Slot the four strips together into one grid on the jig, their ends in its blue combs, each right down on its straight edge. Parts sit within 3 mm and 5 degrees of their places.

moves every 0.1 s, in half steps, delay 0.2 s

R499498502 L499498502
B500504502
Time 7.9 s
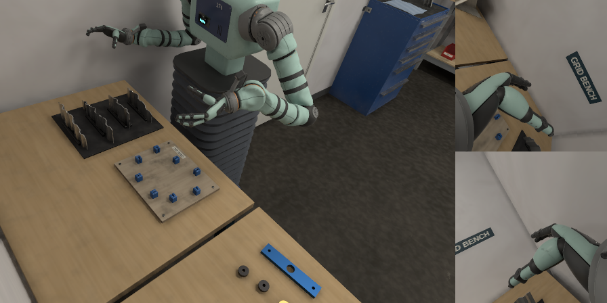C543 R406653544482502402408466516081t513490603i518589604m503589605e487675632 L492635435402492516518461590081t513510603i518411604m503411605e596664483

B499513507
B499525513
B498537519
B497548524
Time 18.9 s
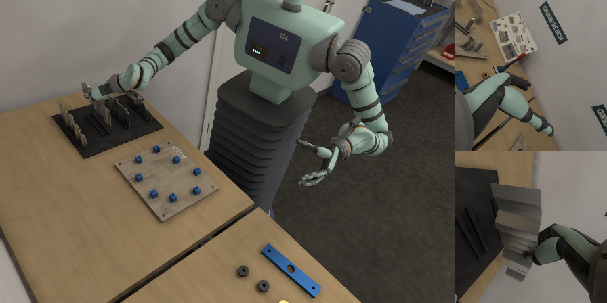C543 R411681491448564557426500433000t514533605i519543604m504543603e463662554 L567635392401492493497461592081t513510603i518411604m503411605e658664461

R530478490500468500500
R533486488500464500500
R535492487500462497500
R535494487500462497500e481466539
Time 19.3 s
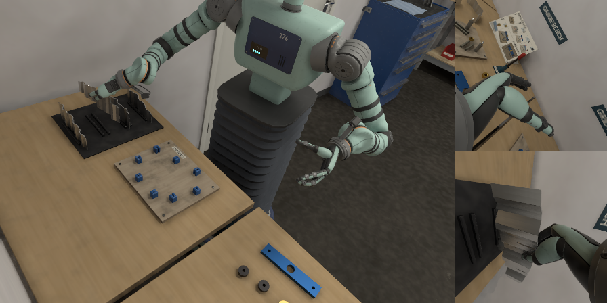C543 R415677488438564546440500420000t514533605i519543604m504543603e461659559 L567635392401492494497461592081t513510603i518411604m503411605e658664461

R535498487500462500500e481462539
R533498488500462500500e483464535
R533498488499464498500e484464532
R533498488499464498500e484464529
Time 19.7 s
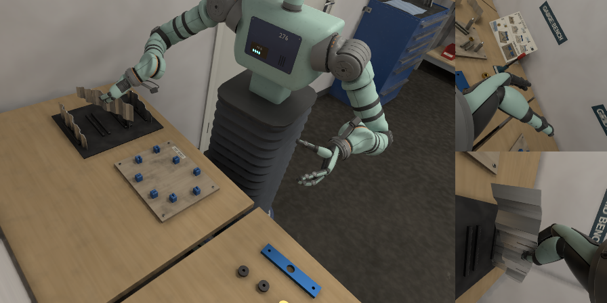C543 R423676484428564527466501406000t514533605i519543604m504543603e457653568 L567635392401492494497461592081t513510603i518411604m503411605e658663461

R532496486500462500500
R532496486500462500500
R532496486499462498500
R532498486500462497500
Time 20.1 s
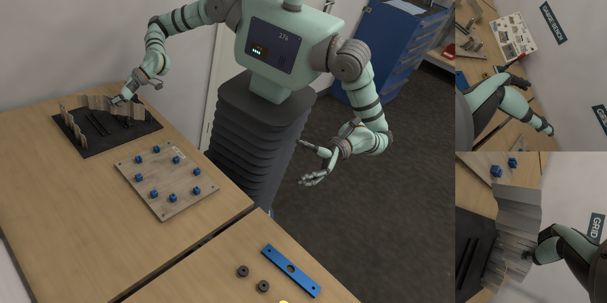C543 R430676481423564506493501400000t514533605i519543604m504543602e454645574 L567635392401492493497461592081t513510603i518411604m503411605e658664461

R531498487502462499500
R531498487500460500500
R532496486499460498500
R532496486499462498500
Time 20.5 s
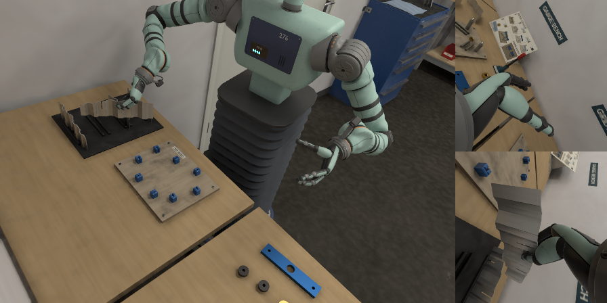C543 R437676477425565484521501402000t514533605i519543604m504543602e451637577 L567635392401492493497461592081t513510603i518411604m503411605e658664461

R529496486500462500500
R529498486500462500500
R529496486500462500500
R530496483500462500500
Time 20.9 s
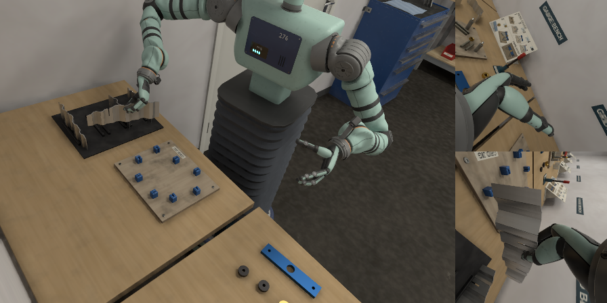C543 R444676473433564463549501413000t514533605i519543604m504543602e448629578 L567635392401492493497461592081t513510603i518411604m503411605e658664461

R528498484500462500500
R529498486500462497500
R531496485500460497500
R528496484500460500500
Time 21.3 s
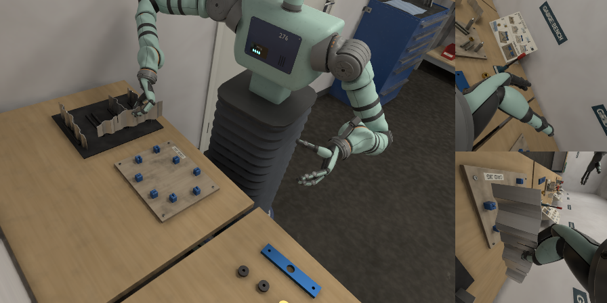C543 R451677469445564446571502430000t514533605i519543604m504543602e445621575 L567635392401492493497461592081t513510603i518411604m503411605e658664461

R527496483500462500500
R530496483500464500500
R528494484500464500500
R528496484502462499500
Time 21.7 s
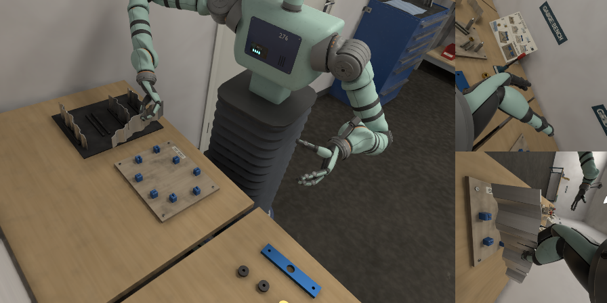C543 R458677465464564432589501454000t514533605i519543604m504543602e439608564 L567635392401492493497461592081t513510603i518411604m503411605e658664461

R528498484503462500500
R528500484501462502500
R528502484501462502500
R530508483501462502500
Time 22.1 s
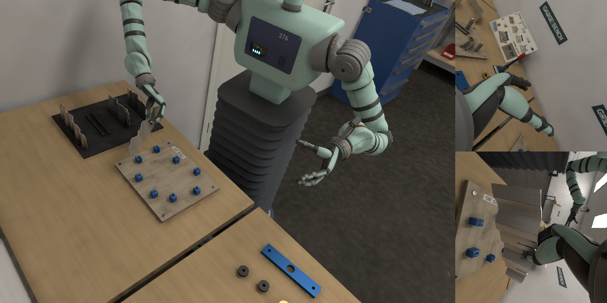C543 R465677461484564425598501480000t514533605i519543604m504543602e437596548 L567635392401492493497461592081t513510603i518411604m503411605e658664461

R530514483500462500500
R529518481500462500500
R530524483501462502500
R530526483501462502500
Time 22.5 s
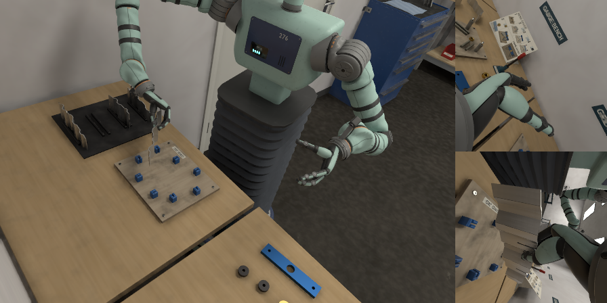C543 R472679457506564424600501509000t514533605i519543604m504543602e438594534 L567635391401492493497461592081t513510603i518411604m503411605e658664461

R530528483500464500500
R530528483500464500500
R530526483500464500500
R529522481498464501500
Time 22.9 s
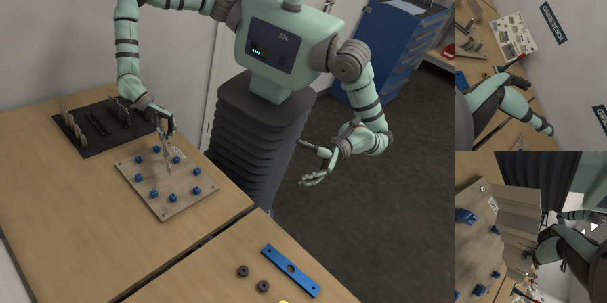C543 R479685453527565429593502537000t514533605i519543604m504543602e442598519 L567635391401492493497461592081t513510603i518411604m503411605e658664461

R527516483498466501500
R525510484501470502500
R520506490501478502500
R512500496498488501500
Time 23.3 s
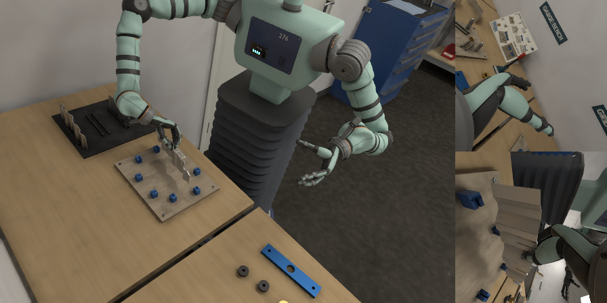C543 R486691449546564439579502561000t514533605i519543604m504543602e447604507 L567635391401492493497461592081t513510603i518411604m503411605e658664461

R504498499498494501500
hold
hold
hold
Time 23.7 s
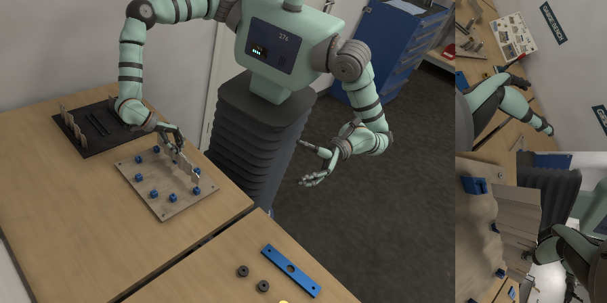C543 R489692447552565445572502570000t514533605i519543604m504543602e451606501 L567635391401492493497461592081t513510603i518411604m503411605e658664461

hold
R500496500497498500500
R499496498496498501500
R499502498
R500506500
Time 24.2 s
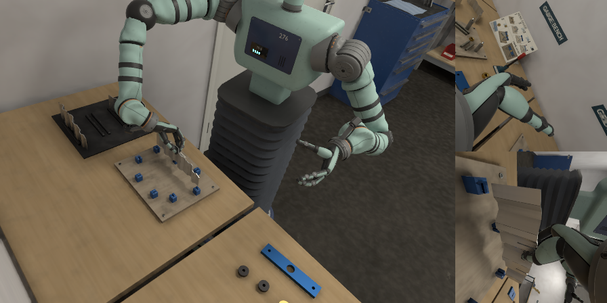C543 R489692447553564444571503570000t514533605i519543604m504543602e451606501 L567635391401492493497461592081t513510603i518411604m503411605e658664461

R503506500
R503506500
R501506502499500498500
R500504503496500498500
